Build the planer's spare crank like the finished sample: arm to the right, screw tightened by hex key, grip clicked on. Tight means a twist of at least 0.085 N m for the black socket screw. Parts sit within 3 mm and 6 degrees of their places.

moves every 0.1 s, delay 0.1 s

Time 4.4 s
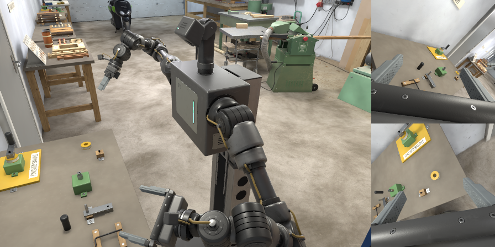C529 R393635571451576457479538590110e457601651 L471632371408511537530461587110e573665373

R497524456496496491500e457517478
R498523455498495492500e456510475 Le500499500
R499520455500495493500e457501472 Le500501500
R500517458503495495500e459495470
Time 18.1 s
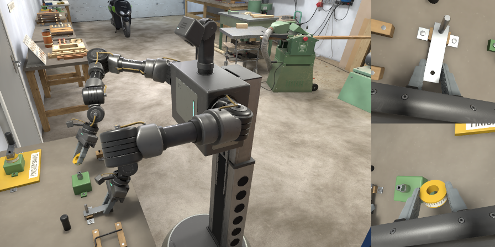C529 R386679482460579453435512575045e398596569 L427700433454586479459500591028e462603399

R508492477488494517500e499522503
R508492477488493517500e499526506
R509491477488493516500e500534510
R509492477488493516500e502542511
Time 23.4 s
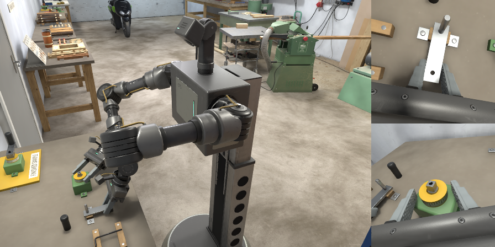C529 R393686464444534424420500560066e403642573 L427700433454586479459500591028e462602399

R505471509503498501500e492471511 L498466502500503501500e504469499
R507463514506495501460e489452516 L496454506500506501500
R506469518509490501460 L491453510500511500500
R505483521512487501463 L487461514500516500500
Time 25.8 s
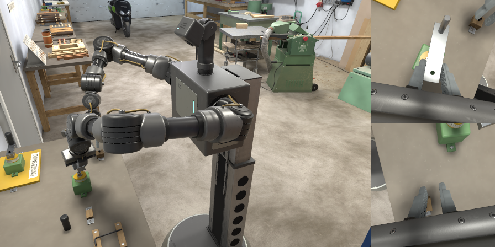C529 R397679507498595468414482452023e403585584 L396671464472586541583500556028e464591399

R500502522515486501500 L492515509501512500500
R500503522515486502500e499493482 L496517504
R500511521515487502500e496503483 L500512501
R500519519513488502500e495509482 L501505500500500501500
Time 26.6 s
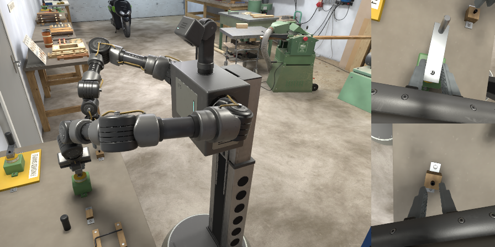C529 R397688521500600500434500425023e401585573 L393678468479586546591501541028e459596405

R501500499500500500500
hold
hold
hold
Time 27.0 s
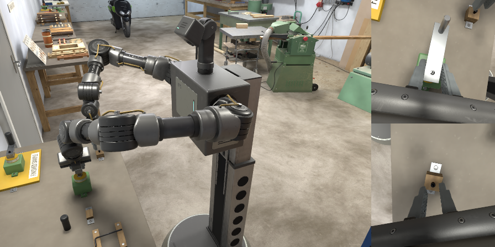C529 R397689521500600500434500425023e400587573 L393678468479586546591501541028e459596405

L500499500500501500500
hold
L500500499
L500502499
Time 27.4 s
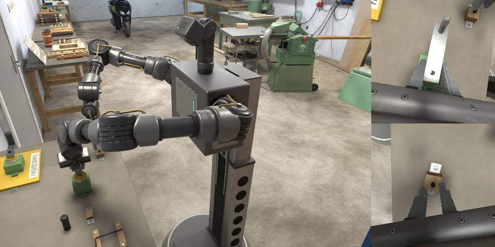C529 R397689521500600500434500425023e400586573 L393678468479586546592500540028e459596406

L500504499
hold
L501501499
hold
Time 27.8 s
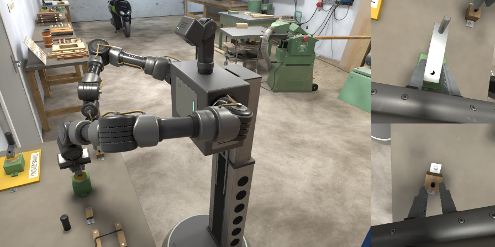C529 R397689521500600500434500425023e400586573 L393679468480586546592500540028e459596406

L502500500
L501500501
L500500502
L499501502
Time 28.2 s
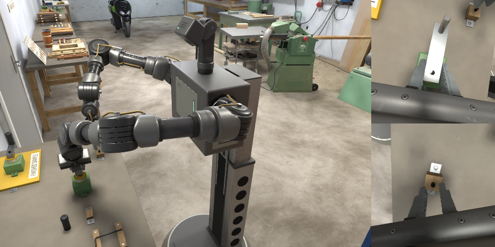C529 R397689521500600500434500425023e400586573 L393679468479586546592501540028e459596406

L500502501
L500502500
L500502500501501500500
L500503500
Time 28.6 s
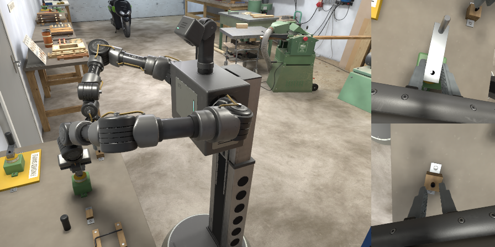C529 R397689521500600500434500425023e400586573 L393680468480586546592500540028e459597406

L500503500
L501503500
L501502499
L501502499
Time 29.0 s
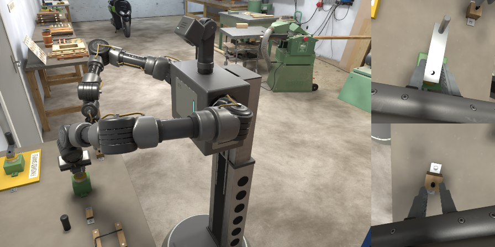C529 R397689521500600500434500425023e401586573 L393682468480586546592500539028e459598406

L500501500
hold
hold
hold
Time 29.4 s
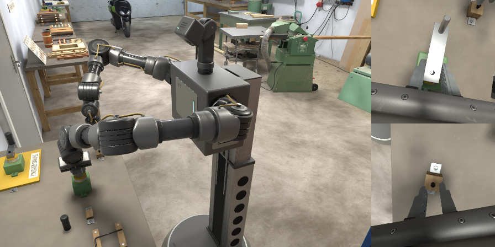C529 R397689521500600500434500425023e400586573 L393682468480586546592500539028e459599406

L500500500500500500516
hold
hold
hold
R500502500500500500495 L501496499
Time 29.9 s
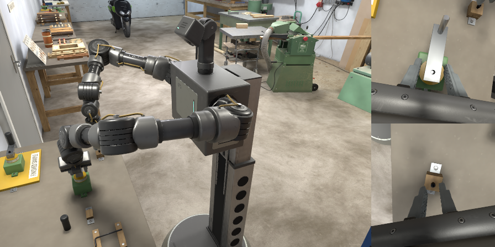C529 R397689521500600500434500425023e400586573 L393682468480586546592500539044e459599406

R500507500 L502488498
R500512501 L504476493499498500500
R500514501e497514500 L507464487498495499500
R500511501e497515502 L510464481496490499480
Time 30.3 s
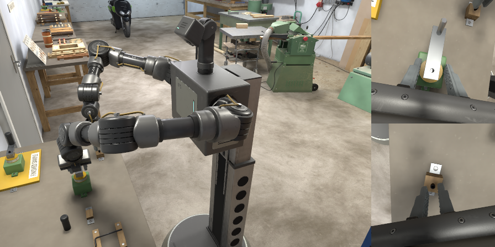C529 R397692521500600500434500425018e400588572 L393678467480586546592500540044e460596405

R500506500e499507501 L513475477494485499500
Re500502499 L516491475492482498500
L516501474491481498500
R500499500500501500481 L515505475491481498500
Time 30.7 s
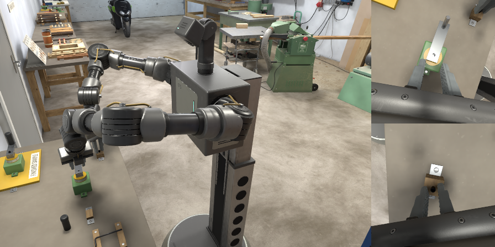C529 R397695521500600500434500425018e399592572 L398669459474590536583502555024e465586399

L515509476491480498500
L516508476492480498500
L516507476492481498500
L517507476492481498500
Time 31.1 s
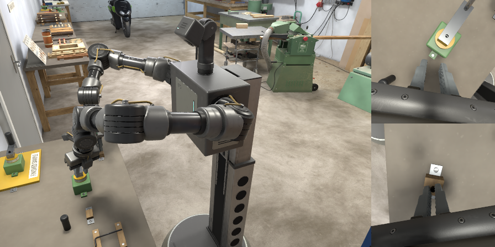C529 R397695521500600500433500425009e399592573 L404671450469593518566508575024e467583397

L517508476491481498500
L517508476491481498500e498492508
L516507476491481498500
L517506476491481498500
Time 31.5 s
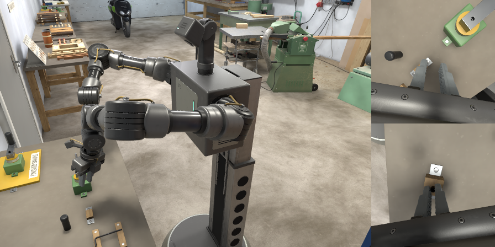C529 R397695521500600500433500425009e399592573 L410674440469595500546515588024e467581398

L518507476492480498500
L518507476492481498500
L518507476491481498500
L518506476491481498500
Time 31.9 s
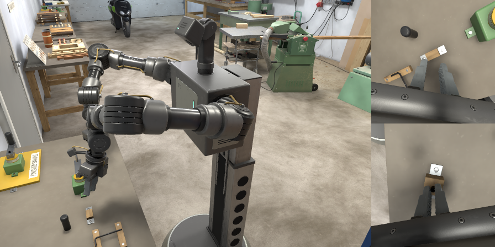C529 R397695521500600500433500425009e399592573 L418677430475595480520526595024e465580402

L518506477491481498500e494500512
L519507477492480498500e494494517
L519506477492480498500e494494518
L519506476491480498500e494496517
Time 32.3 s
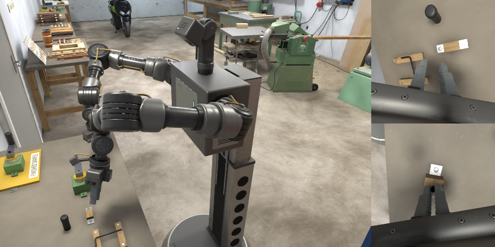C529 R397695521500600500433500425009e399592573 L424679422483592466499535594024e464580405

L519506477491481498500e494498516
L519510476491482498500e493504514
L517517476492483498500
L514522480494487499500
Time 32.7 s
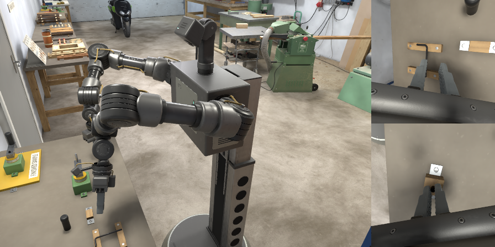C529 R397695521500600500433500425009e399591573 L431682413496588452476545586024e461579411

L508523485497493499500
L503517492499497500500
L501509497
hold
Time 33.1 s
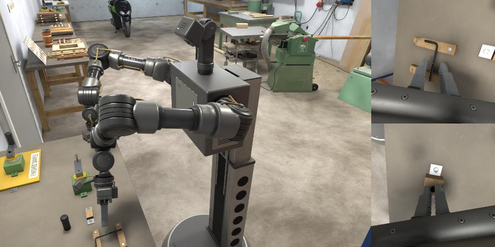C529 R397695521500600500433500425009e399592573 L435690406503585448467550580024e459587411

hold
R500493500
R500483498
R500469494500498500500
